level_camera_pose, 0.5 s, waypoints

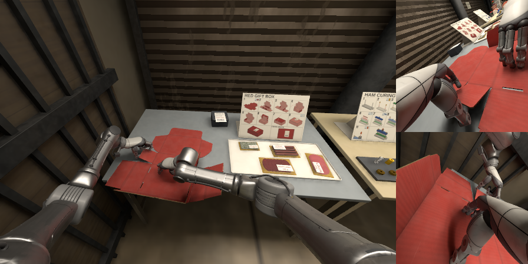R -152 713 454, -2 100 3, -90 -4 44, 104, tips 8 -12 132, 24 112 135, 7 114 135, -12 113 131. L -315 700 603, 24 97 8, -77 24 -60, 28, tips 15 -20 122, 17 -81 123, 7 -47 80, -11 -43 72. Base. Head 5 41. Camera 728, 0 66 75, 100 0 0
R462678363498600503410496544104t500500500i500500500m500500500r500500500 L421675401524597508423524440028t500500500i500500500m500500500r500500500 B500500500 E500500

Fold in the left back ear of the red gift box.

R463683363499600501411498545094t501507501m498494502 L434666401524597507424524440028
